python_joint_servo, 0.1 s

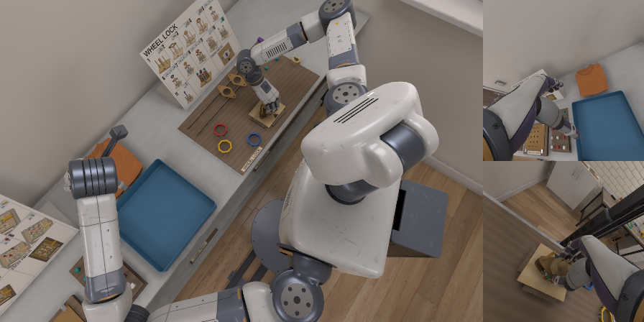R joints 67 76 -97 104 103 -90 -139, 310 -407 915, 1 -1 -100, -96 29 -1, 39, tips 16 17 124, 21 72 126, 4 72 126, -13 66 122, -28 68 110. L joints 87 37 -62 104 60 -98 57, 586 145 1243, 0 0 -100, -100 0 0, 96, tips 15 12 123, 21 -106 124, 4 -106 125, -13 -107 122, -28 -104 102. Torso joints 800. Base. Camera 176 182 1880, 15 -30 -94, -94 -35 -3
right.servo_j([1.175, 1.333, -1.701, 1.814, 1.791, -1.563, -2.421])
right.gripper.move(0.039)
right.move_thumb(0.016, 0.017, 0.124)
right.move_index(0.021, 0.072, 0.126)
right.move_middle(0.004, 0.072, 0.126)
right.move_ring(-0.013, 0.066, 0.122)
right.move_little(-0.028, 0.068, 0.110)
left.servo_j([1.517, 0.646, -1.077, 1.812, 1.048, -1.715, 0.989])
left.gripper.move(0.096)
left.move_thumb(0.015, 0.012, 0.123)
left.move_index(0.021, -0.106, 0.124)
left.move_middle(0.004, -0.106, 0.125)
left.move_ring(-0.013, -0.107, 0.122)
left.move_little(-0.028, -0.104, 0.102)
torso.move(0.800)
base.move(0.000, 0.000, 0.000)

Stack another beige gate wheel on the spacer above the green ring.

right.servo_j([1.165, 1.325, -1.704, 1.804, 1.786, -1.550, -2.426])
right.gripper.move(0.025)
right.move_thumb(0.015, 0.024, 0.124)
right.move_index(0.021, 0.067, 0.124)
right.move_middle(0.004, 0.069, 0.124)
